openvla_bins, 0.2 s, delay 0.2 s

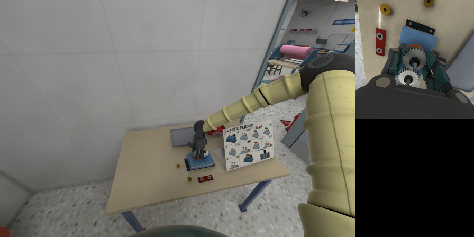R 134 239 813, 0 81 59, -19 -58 79, 48. Camera 785, 0 -81 -59

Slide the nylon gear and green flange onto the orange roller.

128 128 128 128 128 128 150
